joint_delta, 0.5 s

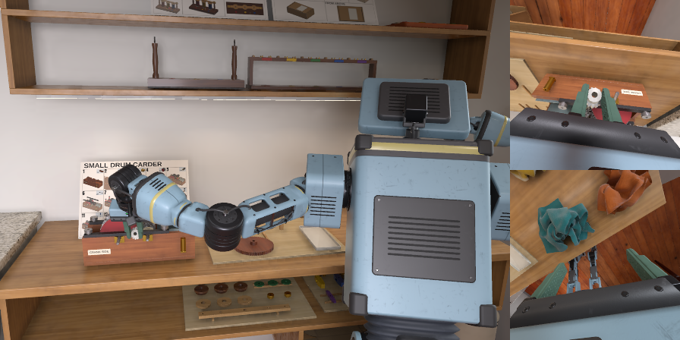R joints 138 49 -85 120 -64 102 -106, 381 -204 279, 0 0 -100, 0 -100 0, 110. L joints 130 138 -77 71 90 -96 -55, -12 803 148, 39 8 -92, -20 98 0, 23. Torso joints 434. Base. Camera -1175 292 654, 96 12 -24, 13 -99 2

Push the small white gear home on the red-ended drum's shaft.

R501500500500500501500500 L621472493324492593400478 B500500500
